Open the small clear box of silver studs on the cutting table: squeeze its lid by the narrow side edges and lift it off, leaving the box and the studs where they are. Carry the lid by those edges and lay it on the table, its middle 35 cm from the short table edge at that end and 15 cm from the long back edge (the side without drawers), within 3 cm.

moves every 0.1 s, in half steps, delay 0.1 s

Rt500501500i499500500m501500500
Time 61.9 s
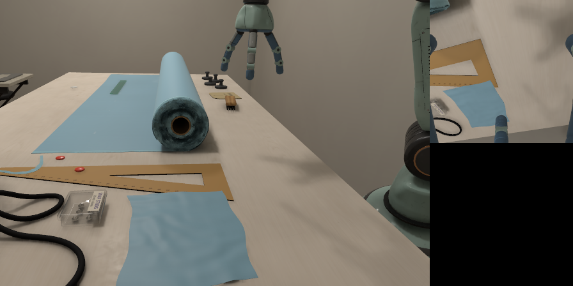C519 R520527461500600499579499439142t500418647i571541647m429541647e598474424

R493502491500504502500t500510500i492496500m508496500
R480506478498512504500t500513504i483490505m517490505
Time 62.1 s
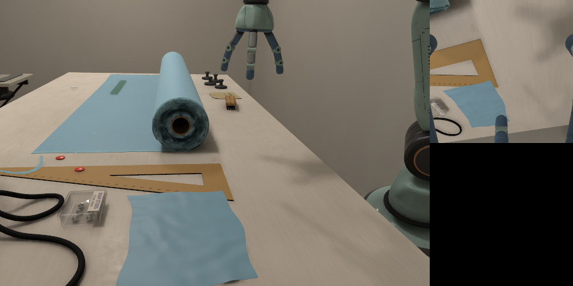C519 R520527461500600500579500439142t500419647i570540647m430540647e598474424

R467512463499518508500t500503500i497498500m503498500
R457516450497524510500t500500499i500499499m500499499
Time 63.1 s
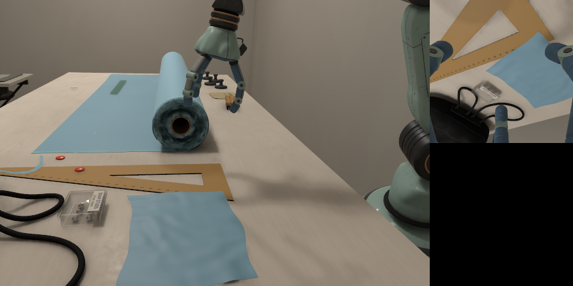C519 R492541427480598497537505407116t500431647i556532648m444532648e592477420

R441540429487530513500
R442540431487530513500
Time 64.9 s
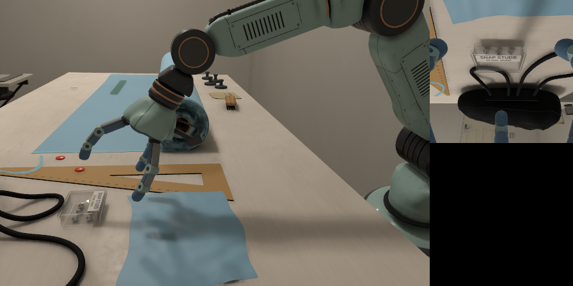C519 R456567391451587492472475407125t500429647i561535646m439535646e570490410

R447514495
R435518494
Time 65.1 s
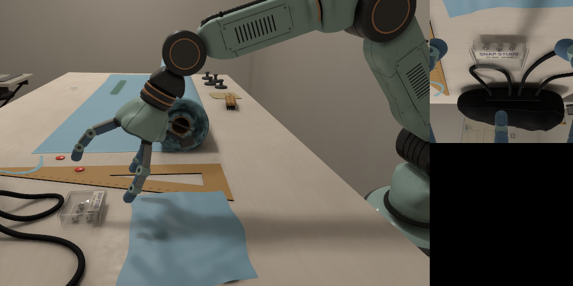C519 R451568391451587492471475408125t500429647i561535646m439535646e567493410

R433526494
R435532494
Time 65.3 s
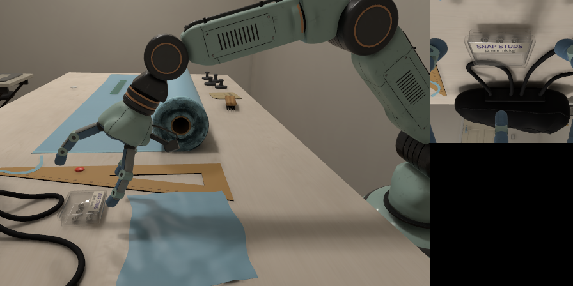C519 R444570390451587492471475408125t500429647i561535646m439535646e561498410

R445532495
R459530496
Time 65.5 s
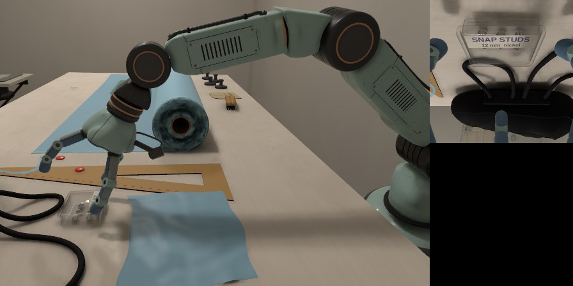C519 R437574389451587492471475408125t500429647i561535646m439535646e554506409

R478524496
R488516497
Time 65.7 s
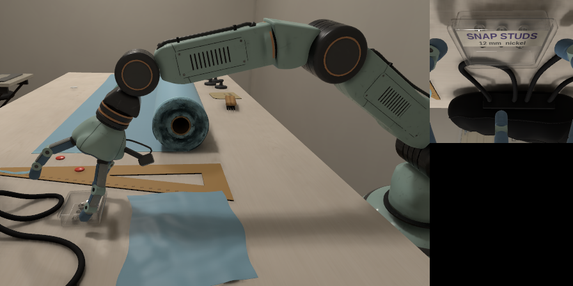C519 R434577389451587492470475408125t500429647i561535646m439535646e550511409

R494506499
hold
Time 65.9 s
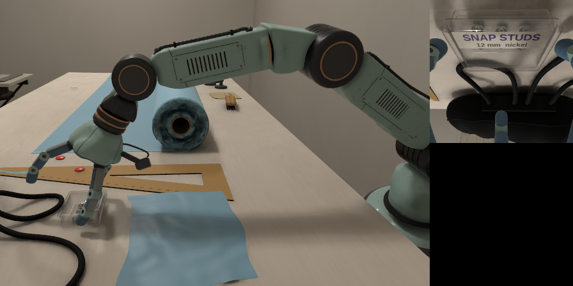C519 R432578389451587492471475408125t500429647i561535646m439535646e548513409

hold
hold
Rt500514500i489494500m511494500
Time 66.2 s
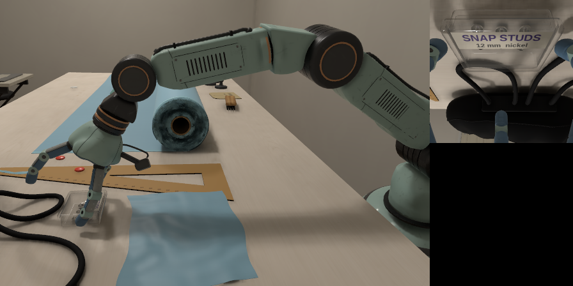C519 R432578389451587492471475408125t500429647i561535646m439535646e548513409

hold
Ri489494500m511494500
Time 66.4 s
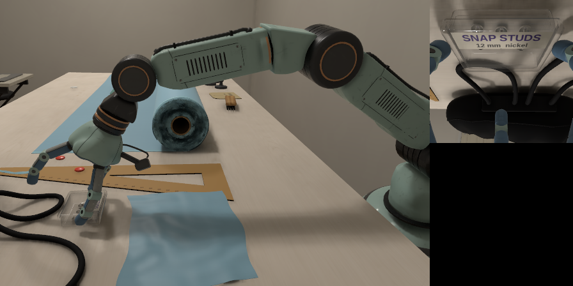C519 R432578389451587492471475408112t500436647i556532647m444532647e548513409

Rt500495500i499498500m501500500
Rt500498501i495494501m503498501
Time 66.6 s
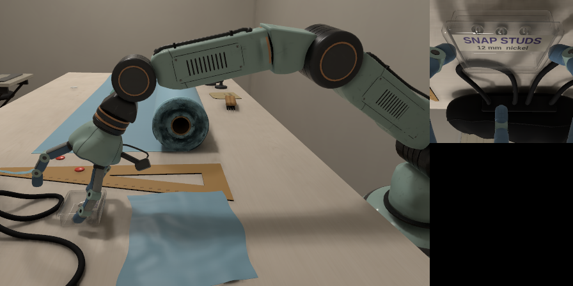C519 R432578389451587492471475408105t500438647i553533646m450529646e548513409

Rt500503501i492492501m505497501
R500496500t500506501i493495501
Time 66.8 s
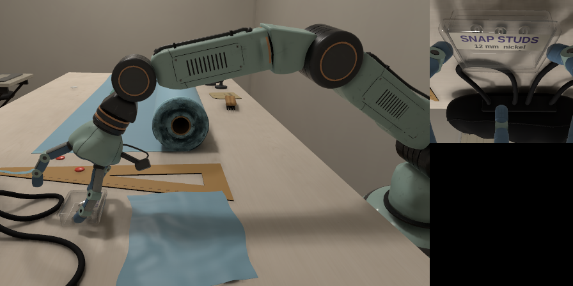C519 R432578389451587492471475408106t500435647i552531647m451529647e548513409

R500490500t500512500i491493500m508495500
R502480500i492492500m507496499
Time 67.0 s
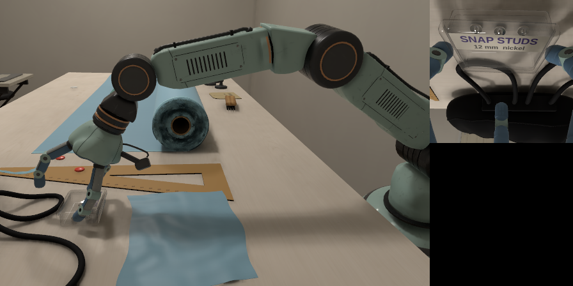C519 R432577389451587492471475408102t500436647i551531647m454527647e548513409

R502472502i492490500
R508466501t500508500i492488500
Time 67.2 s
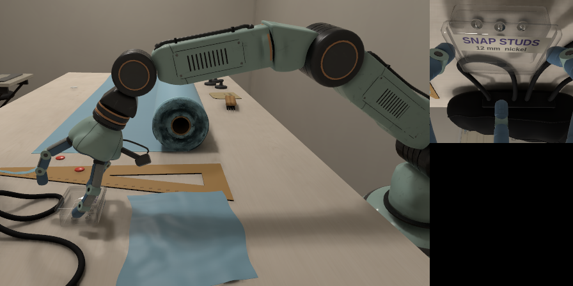C519 R433575389451587492471475408097t500438647i550533647m459524647e549513409

R516462503
R516468503
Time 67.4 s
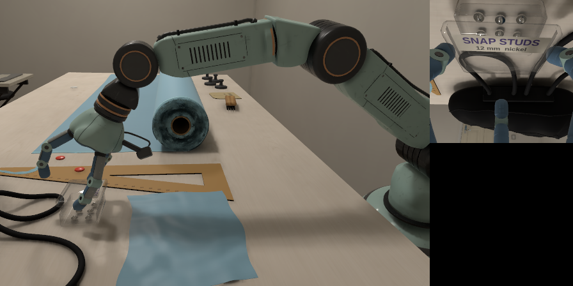C519 R434571389451587492471475408096t500438647i551532647m460523646e549511410

hold
Ri493487500
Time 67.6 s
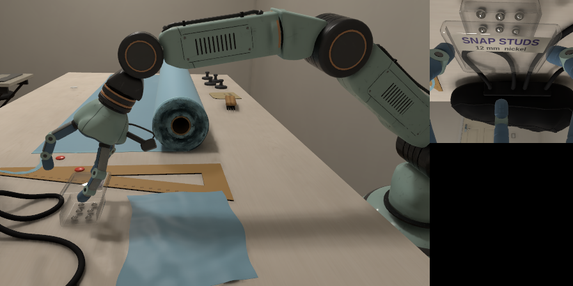C519 R436568389450587492471475408096t500437647i551532647m460523646e552509410

hold
hold
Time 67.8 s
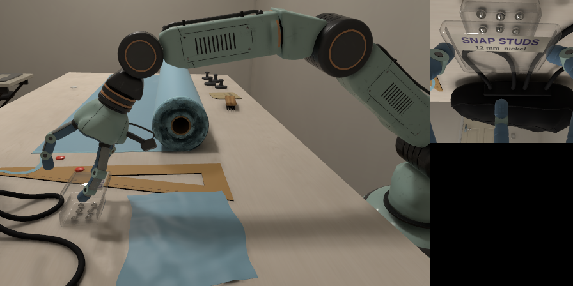C519 R435568389451587492471475408097t500437647i551531647m460523646e552508410

R521496506500508500500
R541494510500516498500
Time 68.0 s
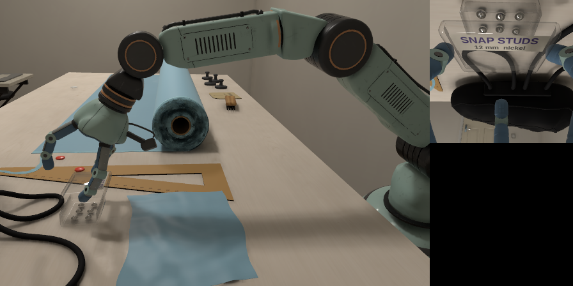C519 R436568389451587493470475408097t500437647i552530647m460523646e552508410

R562488515500524498500
R576488519502528496500
